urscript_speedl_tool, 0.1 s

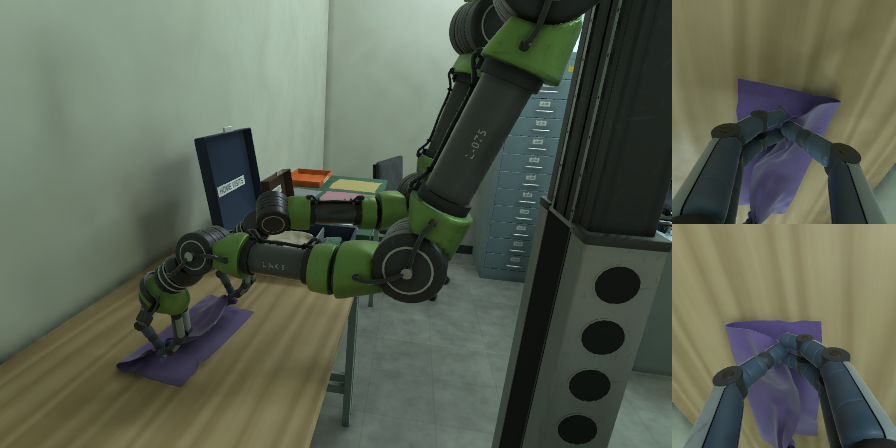R -225 481 912, -14 99 2, 94 14 -30, 0, tips 0 -6 145, 12 3 146, -12 3 146. L -307 481 683, -14 99 7, -98 -15 15, 0, tips 0 6 141, 12 -6 144, -12 -6 144. Base. Camera 1356, 1 31 95, 100 -5 0

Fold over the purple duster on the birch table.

speedl(in_tool([-0.004, 0.007, 0.002, 0.00, 0.00, 0.00]), a=5) # right
rq_move(255) # right
set_thumb([0.000, 0.000, 0.000]) # right
set_index([0.000, 0.000, 0.000]) # right
set_middle([0.000, 0.000, 0.000]) # right
speedl(in_tool([0.000, 0.000, 0.000, 0.00, 0.00, 0.00]), a=5) # left
rq_move(255) # left
set_thumb([0.000, 0.000, 0.000]) # left
set_index([0.000, 0.000, 0.000]) # left
set_middle([0.000, 0.000, 0.000]) # left
set_base([0.000, 0.000, 0.00])
